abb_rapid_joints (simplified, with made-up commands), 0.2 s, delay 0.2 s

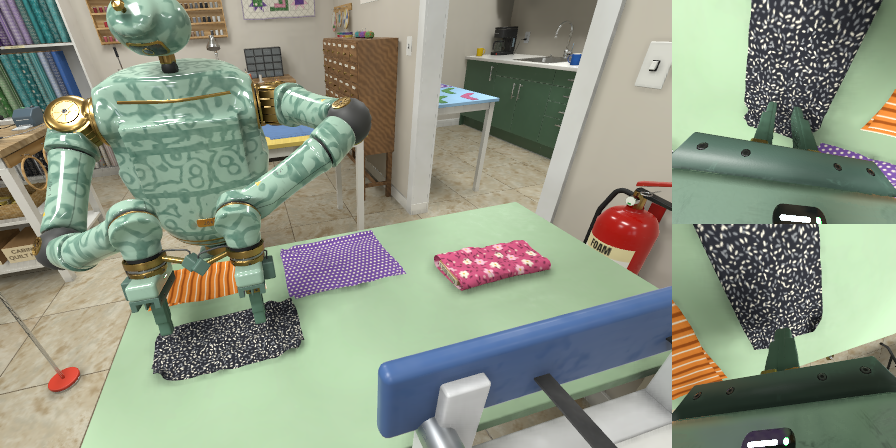R joints 53 10 -50 97 86 -141 19, 509 -59 858, 20 -1 -98, 98 -1 20, 0. L joints 102 27 -114 99 99 -76 7, 517 118 853, 18 0 -98, -98 0 -18, 22. Torso joints 290. Base. Camera 1028 171 1338, -84 19 -51, 25 97 -5
T_ROB_R: MoveAbsJ [53.1,10.2,-49.7,96.7,86.3,-140.7,19.2], v10, fine, tool0;
T_ROB_R: g_MoveTo 0.0;
T_ROB_L: MoveAbsJ [102.1,26.9,-114.2,98.8,99.5,-76.0,7.4], v10, fine, tool0;
T_ROB_L: g_MoveTo 21.9;
Set_torso [289.9];
Set_base [0.0,0.0,0.0];

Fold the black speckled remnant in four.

T_ROB_R: MoveAbsJ [55.1,5.1,-48.5,80.9,80.4,-131.7,7.0], v400, fine, tool0;
T_ROB_L: MoveAbsJ [96.7,22.2,-112.9,87.1,105.1,-75.9,-1.0], v300, fine, tool0;
